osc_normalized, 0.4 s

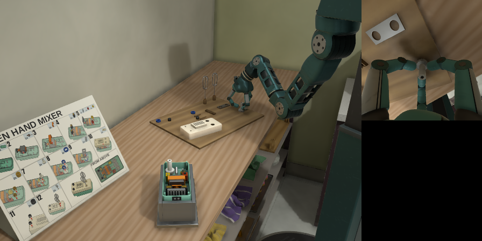R 529 -54 27, 0 0 -100, -77 -64 0, 26, tips 0 -21 137, 18 11 136, -18 11 137. Base. Camera -552 998 702, 75 -49 -45, -55 -84 -1

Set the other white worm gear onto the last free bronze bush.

[-0.005, 0.002, -0.010, 0.000, 0.000, 0.000, 0.73, 0.000, 0.023, 0.001, -0.018, -0.009, 0.003, 0.016, -0.013, 0.001, 0.000, 0.000, 0.000]
